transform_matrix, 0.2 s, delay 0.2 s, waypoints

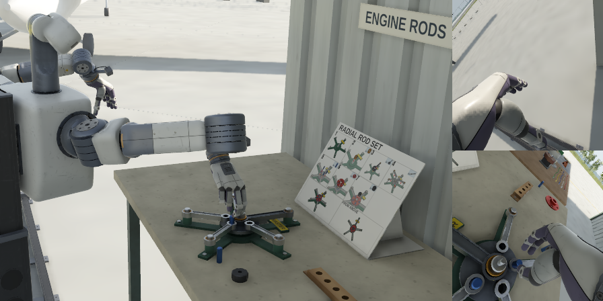R 431 -351 91, 0 -3 -100, -20 -98 3, 27, tips 15 26 124, 24 68 125, 6 68 125, -10 40 66, -21 39 59. L 470 451 201, 0 0 -100, -91 -42 0, 96, tips 15 12 123, 21 -106 124, 4 -106 125, -13 -107 122, -28 -104 102. Base. Camera -609 -1533 796, 61 72 -32, 77 -64 3
right matrix: 0.980 -0.197 -0.001 0.431 -0.197 -0.980 -0.033 -0.351 0.005 0.033 -0.999 0.091; gripper: 0.027; thumb: 0.015 0.026 0.124; index: 0.024 0.068 0.125; middle: 0.006 0.068 0.125; ring: -0.010 0.040 0.066; little: -0.021 0.039 0.059
left matrix: 0.423 -0.906 0.002 0.470 -0.906 -0.423 -0.004 0.451 0.005 0.000 -1.000 0.201; gripper: 0.096; thumb: 0.015 0.012 0.123; index: 0.021 -0.106 0.124; middle: 0.004 -0.106 0.125; ring: -0.013 -0.107 0.122; little: -0.028 -0.104 0.102
base: 0.000 0.000 0.000

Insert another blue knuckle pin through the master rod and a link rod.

right matrix: 0.982 -0.191 -0.002 0.422 -0.191 -0.981 -0.033 -0.401 0.005 0.033 -0.999 0.108; thumb: 0.015 0.025 0.124; index: 0.023 0.068 0.125; ring: -0.010 0.040 0.065; little: -0.021 0.039 0.060
left matrix: 0.423 -0.906 0.003 0.471 -0.906 -0.423 -0.004 0.451 0.004 -0.001 -1.000 0.202
